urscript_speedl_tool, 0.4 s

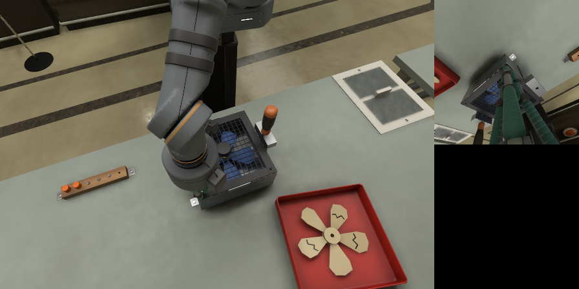R -63 575 203, 0 100 0, -94 0 -35, 8. Base. Camera 687, -4 86 50, 100 4 0

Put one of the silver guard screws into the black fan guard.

speedl(in_tool([0.000, 0.001, 0.009, 0.00, 0.00, 0.00]), a=5)
rq_move(244)
set_base([0.000, 0.000, 0.000])
